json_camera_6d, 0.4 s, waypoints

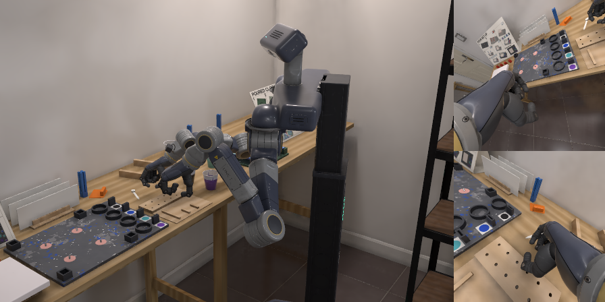R -294 150 2052, -10 99 1, -96 -10 27, 10, tips 18 29 107, 17 65 107, 6 43 74, -10 40 66, -21 39 59. L -155 143 1597, 0 93 37, 97 9 -24, 15, tips 17 -26 107, 17 -68 108, 6 -44 74, -10 -40 66, -21 -39 60. Base. Camera 934, 0 -93 -36
{"right": {"position": [-0.294, 0.150, 2.052], "rotation": [-0.269, -0.022, -0.963, -0.958, -0.101, 0.269], "gripper": 0.010, "thumb": [0.018, 0.029, 0.107], "index": [0.017, 0.065, 0.107], "middle": [0.006, 0.043, 0.074], "ring": [-0.010, 0.040, 0.066], "little": [-0.021, 0.039, 0.059]}, "left": {"position": [-0.155, 0.143, 1.597], "rotation": [0.253, -0.355, 0.900, 0.967, 0.093, -0.235], "gripper": 0.015, "thumb": [0.017, -0.026, 0.107], "index": [0.017, -0.068, 0.108], "middle": [0.006, -0.044, 0.074], "ring": [-0.010, -0.040, 0.066], "little": [-0.021, -0.039, 0.060]}, "base": [0.000, 0.000, 0.000]}

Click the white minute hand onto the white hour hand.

{"right": {"position": [-0.334, 0.143, 2.071], "rotation": [0.063, 0.159, -0.985, -0.998, 0.021, -0.060], "gripper": 0.015, "thumb": [0.017, 0.026, 0.107], "index": [0.017, 0.068, 0.107], "middle": [0.006, 0.043, 0.073], "ring": [-0.010, 0.040, 0.066], "little": [-0.021, 0.039, 0.059]}, "left": {"position": [-0.155, 0.142, 1.597], "rotation": [0.253, -0.354, 0.900, 0.967, 0.096, -0.235], "gripper": 0.016, "thumb": [0.017, -0.026, 0.107], "index": [0.017, -0.068, 0.108], "middle": [0.006, -0.044, 0.073], "ring": [-0.010, -0.040, 0.066], "little": [-0.021, -0.039, 0.060]}, "base": [0.000, 0.000, 0.000]}
